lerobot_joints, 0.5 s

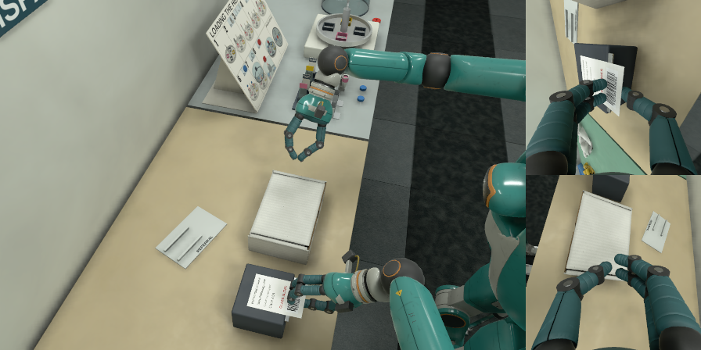R joints 65 43 -33 79 87 -76 21, 588 -100 158, 16 62 -77, 93 15 32, 3, tips 0 -10 146, 12 10 147, -12 10 146. L joints 69 72 -80 129 23 -68 94, 498 237 84, 71 2 -70, -70 -3 -71, 16, tips 0 16 145, 12 -17 146, -12 -17 146. Torso joints 472. Base. Camera 458 647 925, 19 -64 -75, -96 -28 0
{"right_j1.pos": 65.1, "right_j2.pos": 43.0, "right_j3.pos": -32.8, "right_j4.pos": 79.2, "right_j5.pos": 87.3, "right_j6.pos": -75.9, "right_j7.pos": 20.6, "right_grip.pos": 2, "right_thumb_x.pos": 0.0, "right_thumb_y.pos": -10.5, "right_thumb_z.pos": 145.8, "right_index_x.pos": 11.5, "right_index_y.pos": 9.6, "right_index_z.pos": 146.7, "right_middle_x.pos": -11.5, "right_middle_y.pos": 9.9, "right_middle_z.pos": 146.4, "left_j1.pos": 69.2, "left_j2.pos": 72.2, "left_j3.pos": -79.5, "left_j4.pos": 128.8, "left_j5.pos": 22.8, "left_j6.pos": -68.4, "left_j7.pos": 93.9, "left_grip.pos": 13, "left_thumb_x.pos": 0.0, "left_thumb_y.pos": 16.4, "left_thumb_z.pos": 145.3, "left_index_x.pos": 11.5, "left_index_y.pos": -16.8, "left_index_z.pos": 146.3, "left_middle_x.pos": -11.5, "left_middle_y.pos": -17.0, "left_middle_z.pos": 146.2, "t1.pos": 472.4, "forward.pos": 0.0, "left.pos": 0.0, "turn_left.pos": 0.0}

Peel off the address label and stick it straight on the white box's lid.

{"right_j1.pos": 65.1, "right_j2.pos": 43.0, "right_j3.pos": -32.8, "right_j4.pos": 79.2, "right_j5.pos": 87.2, "right_j6.pos": -76.0, "right_j7.pos": 20.6, "right_grip.pos": 2, "right_thumb_x.pos": 0.0, "right_thumb_y.pos": -10.8, "right_thumb_z.pos": 145.8, "right_index_x.pos": 11.5, "right_index_y.pos": 10.2, "right_index_z.pos": 146.7, "right_middle_x.pos": -11.5, "right_middle_y.pos": 10.6, "right_middle_z.pos": 146.4, "left_j1.pos": 69.0, "left_j2.pos": 72.7, "left_j3.pos": -79.4, "left_j4.pos": 129.8, "left_j5.pos": 22.6, "left_j6.pos": -68.9, "left_j7.pos": 94.1, "left_grip.pos": 0, "left_thumb_x.pos": 0.0, "left_thumb_y.pos": 7.5, "left_thumb_z.pos": 145.4, "left_index_x.pos": 11.5, "left_index_y.pos": -7.6, "left_index_z.pos": 146.6, "left_middle_x.pos": -11.5, "left_middle_y.pos": -8.2, "left_middle_z.pos": 146.5, "t1.pos": 472.4, "forward.pos": 0.0, "left.pos": 0.0, "turn_left.pos": 0.0}
